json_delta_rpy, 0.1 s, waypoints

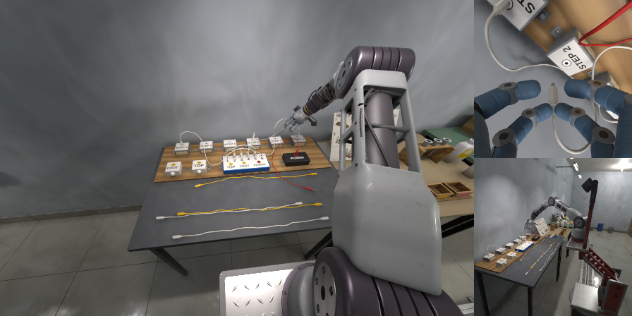R 994 -202 174, 45 28 -85, -75 64 -18, 22, tips 18 -19 131, 18 19 130, -18 9 144, -18 -8 144. Base. Head -6 45. Camera 231 182 692, 71 -7 -70, -10 -100 0

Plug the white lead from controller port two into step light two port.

{"arm": {"position": {"x": 18.7, "y": 30.3, "z": -48.6}, "rotation": {"roll": 4.9, "pitch": 8.4, "yaw": 3.0}, "grip": 0.17, "thumb": {"thumb_x": 0.0, "thumb_y": 0.0, "thumb_z": 0.1}, "index": {"index_x": 0.0, "index_y": 0.4, "index_z": 0.2}, "middle": {"middle_x": 0.0, "middle_y": -16.3, "middle_z": -9.2}, "ring": {"ring_x": 0.0, "ring_y": 16.4, "ring_z": -9.2}}, "base": {"forward": 0.0, "left": -0.3, "turn_left": 0.0}, "head": {"pan": -0.9, "tilt": -0.2}}
